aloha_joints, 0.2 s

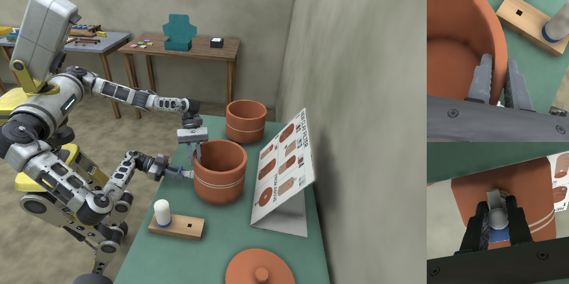R joints 50 24 -92 105 -28 -95 99, 505 -88 866, 96 -22 -20, 22 98 0, 20. L joints 70 -4 -49 53 -105 72 -39, 566 -139 976, 9 -69 -72, -99 -13 0, 15. Torso joints 387. Base. Camera 600 -828 1585, 3 80 -60, 100 -4 1
[1.222, -0.075, -0.863, 0.928, -1.841, 1.265, -0.687, 0.14, 0.865, 0.415, -1.609, 1.825, -0.497, -1.664, 1.724, 0.18, 0.387, 0.000, 0.000, 0.000]

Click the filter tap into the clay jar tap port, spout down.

[1.211, -0.078, -0.866, 0.914, -1.841, 1.254, -0.705, 0.00, 0.885, 0.415, -1.622, 1.806, -0.483, -1.653, 1.742, 0.00, 0.387, 0.000, 0.000, 0.000]
